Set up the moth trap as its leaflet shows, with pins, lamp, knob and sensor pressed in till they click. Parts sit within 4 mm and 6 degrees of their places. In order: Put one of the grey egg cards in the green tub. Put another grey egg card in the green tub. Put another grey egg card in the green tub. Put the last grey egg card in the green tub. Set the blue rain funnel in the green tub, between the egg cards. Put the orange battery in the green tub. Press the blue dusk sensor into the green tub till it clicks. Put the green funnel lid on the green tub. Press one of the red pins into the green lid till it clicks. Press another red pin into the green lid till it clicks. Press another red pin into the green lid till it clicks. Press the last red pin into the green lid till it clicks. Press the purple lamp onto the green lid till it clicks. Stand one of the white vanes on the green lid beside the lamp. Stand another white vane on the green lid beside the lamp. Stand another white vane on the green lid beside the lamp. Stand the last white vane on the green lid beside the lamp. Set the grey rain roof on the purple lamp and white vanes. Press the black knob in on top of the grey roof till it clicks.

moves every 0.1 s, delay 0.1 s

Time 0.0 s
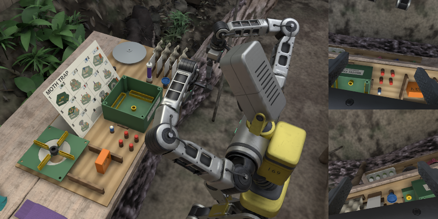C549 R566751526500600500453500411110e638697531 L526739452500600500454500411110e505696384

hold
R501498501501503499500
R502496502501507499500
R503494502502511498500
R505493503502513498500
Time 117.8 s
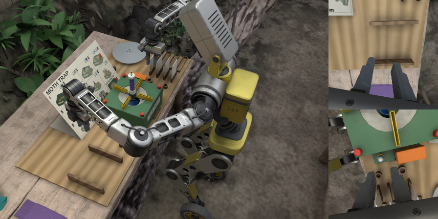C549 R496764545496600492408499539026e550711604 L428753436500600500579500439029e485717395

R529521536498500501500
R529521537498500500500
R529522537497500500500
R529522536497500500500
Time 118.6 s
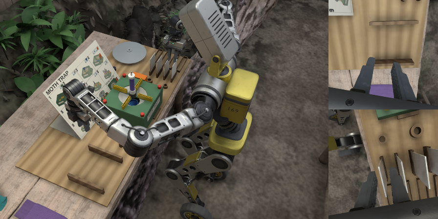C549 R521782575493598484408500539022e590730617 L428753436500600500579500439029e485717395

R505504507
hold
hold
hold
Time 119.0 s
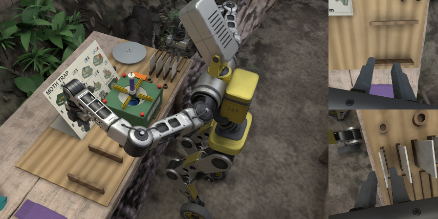C549 R524784578493599484408500539022e592731617 L428753436500600500579500439029e485717395

hold
R500510500
R500519499
R500521499e499500500
R500518500e498501500
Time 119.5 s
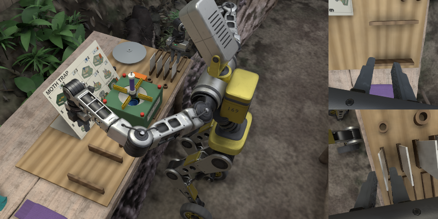C549 R524789577494599484408500539022e592731617 L428753436500600500579500439029e485717395

R499510500e501502501
R500504500e500500500
hold
hold
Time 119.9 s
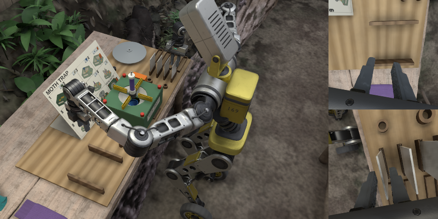C549 R523793578493599485408500539022e592731617 L428753436500600500579500439029e485717395

hold
R500500500499500500478
hold
R500500500500500500500
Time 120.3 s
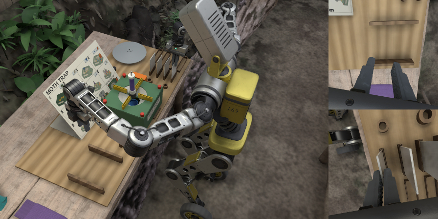C549 R523793578493598484408500539002e592732617 L428753436500600500579500439029e485717395

hold
R500491500
R500476500
R500462498
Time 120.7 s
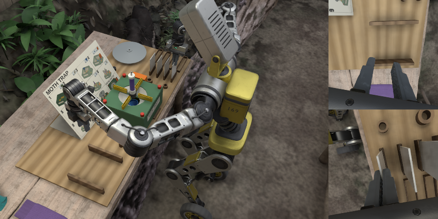C549 R523788578493598484408500539002e592731617 L428753436500600500579500439029e485717395

R499453494
R497451485
R494456473
R492464462
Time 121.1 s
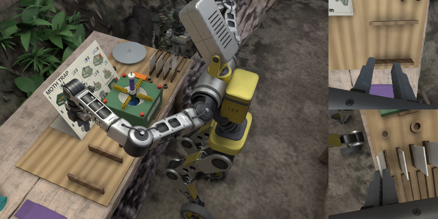C549 R522768571493599484408500539002e587724617 L428753436500600500579500439029e485717395

R490471455e462471491
R489478451e460470487
R487484450e458472483
R485488449
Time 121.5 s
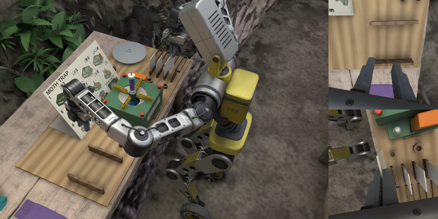C549 R516758551494599485408500539002e569711612 L428753436500600500579500439029e485717395

R484491448
R482494448
R480495449e458481465
R478496450e461484462
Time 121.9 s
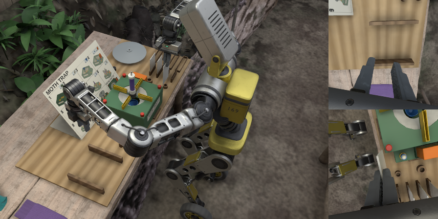C549 R508754528494599485408500539002e548702599 L428753436500600500579500439029e485717395

R475497452e463488459
R470498454e466493458
R466498456e469497457
R461499461e472501458
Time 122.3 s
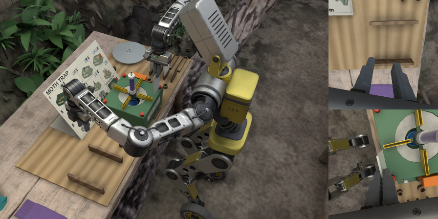C549 R495753508494599484408501539002e532698580 L428753436500600500579500439029e485717395

R456499467
R451500476
R447500487
R451502496
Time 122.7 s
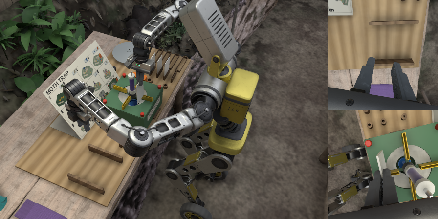C549 R475753497494599484408501539002e521702564 L428753436500600500579500439029e485717395

R461504503
R474504506
R488502505
hold
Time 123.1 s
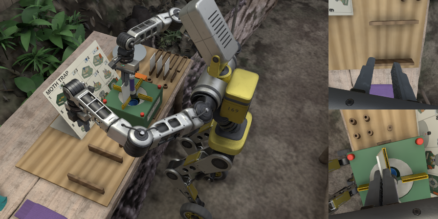C549 R463754498494598484408501539002e518706558 L428753436500600500579500439029e485717395

hold
hold
hold
R499505501
R499510501
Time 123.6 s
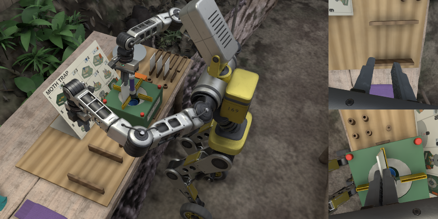C549 R463755499493598484408500539002e518706558 L428753436500600500579500439029e485717395

R499513501
R499514501
R500515500
R500514500
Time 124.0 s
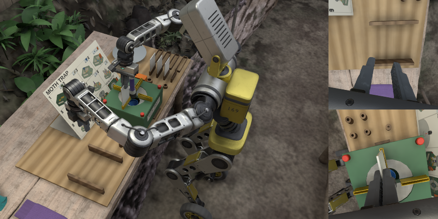C549 R463761499494598484408500539002e517709559 L428753436500600500579500439029e485717395

R500508500
hold
hold
R500501500500500500512
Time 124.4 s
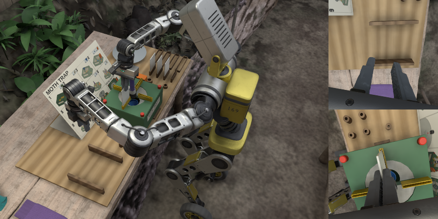C549 R463763499494598484408500539002e517710560 L428753436500600500579500439029e485717395

hold
R500500500
hold
R500491500
R500477500
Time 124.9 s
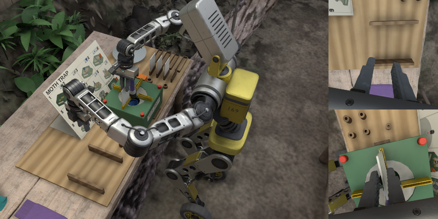C549 R463763499494598484408500539014e517709560 L428753436500600500579500439029e485717395

R503466504
R507462512
R512467523501500500500
R519480535502500499500
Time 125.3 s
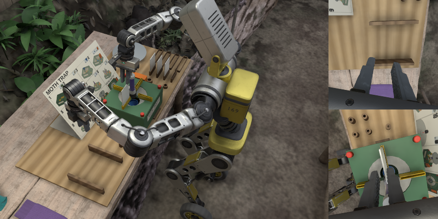C549 R465748503493598484408500539014e521703563 L428753436500600500579500439029e485717395

R524494543502500499500e519491540
R526505547503500498500e522496544
R527513547503500498504e523501543
R526518547503500498500
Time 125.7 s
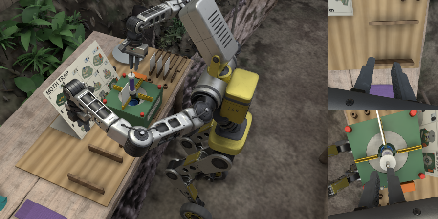C549 R476746521495599488408500539014e531701581 L428753436500600500579500439029e485716395

R525521546503500499500
R525523545503500499500
R525524544503500498504
R524524544503500498500
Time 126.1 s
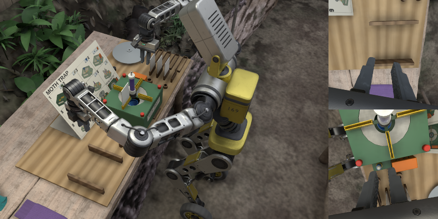C549 R488756540496600492408499539022e543706597 L428753436500600500579500439029e485717395

R524525544503500498500e531512528
R524525543503500498500
R524525542503500499500
R524526543503500499500
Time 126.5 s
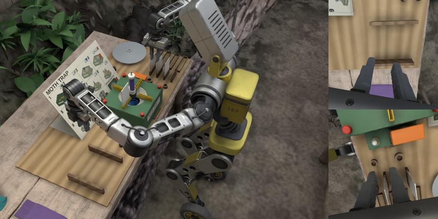C549 R499767559498600496408500539022e558712609 L428753436500600500579500439029e485717395

R524527543503500499500
R523528541503500499500
R520527535502500499500
R514523525501500499500
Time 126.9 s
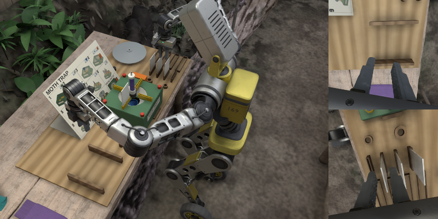C549 R510779577499600499408500539022e573721616 L428753436500600500579500439029e485717395

R508516514
R503507506
hold
hold
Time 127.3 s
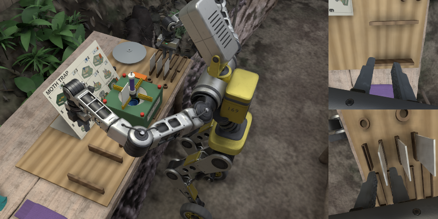C549 R513784582500600500408500539022e577724616 L428753436500600500579500439029e485717395

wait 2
R500510499e497500499
R500519499e498501500
R500521500
R500518500
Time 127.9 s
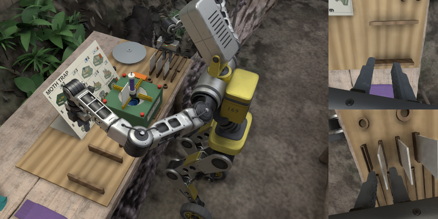C549 R513789582500600500408500539022e576725616 L428753436500600500579500439029e485717395

R500511500
hold
hold
R500500500500500500478
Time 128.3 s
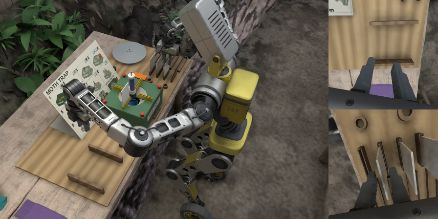C549 R513793582500600500408500539022e575726617 L428753436500600500579500439029e485717395

hold
hold
hold
R500498500
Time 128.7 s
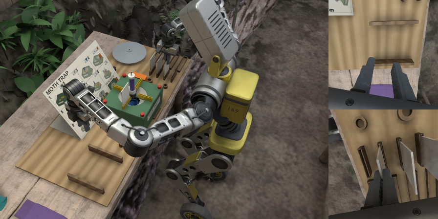C549 R513793582500600500408500539002e575726617 L428753436500600500579500439029e485717395

R500485500
R500471499
R498461497
R495458494500501500500
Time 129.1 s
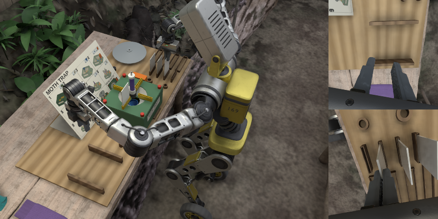C549 R513782581500600500408500539002e576723616 L428753436500600500579500439029e485717395

R488463487500505499500
R481471480500510499500
R478478477500515500500e472479487
R479482477500517500500
